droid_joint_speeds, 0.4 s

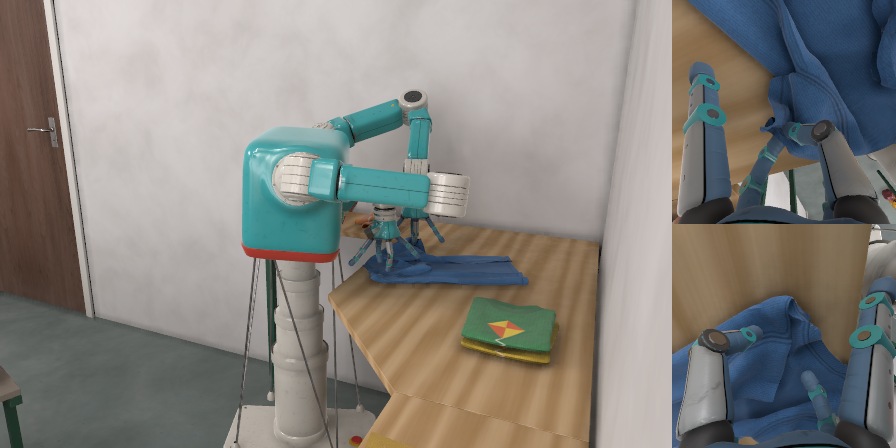R joints 86 27 -84 131 79 -85 15, 243 -52 39, 1 -3 -100, -28 96 -3, 59, tips 0 -37 123, 92 0 112, 0 36 123, -96 0 108. L joints 109 43 -108 125 -87 56 10, 337 113 53, 1 0 -100, 4 -100 0, 0, tips 0 8 121, 84 0 118, 0 -6 119, -75 0 122. Torso joints 366. Base. Camera 197 -1480 564, -6 96 -28, 100 6 0

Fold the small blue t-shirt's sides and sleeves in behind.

[0.10, 0.18, 0.16, -0.07, 0.22, -0.01, -0.41, 0.63, 0.000, 0.009, 0.000, 0.002, 0.000, -0.003, 0.000, -0.008, 0.000, 0.000, 0.000, 0.000, 0.00, 0.00, 0.00, 0.00, 0.00, 0.00, 0.00, 1.00, 0.000, 0.000, 0.000, 0.000, 0.000, 0.000, 0.000, 0.000, 0.000, 0.000, 0.000, 0.000, 0.000, 0.000, 0.000, 0.000]
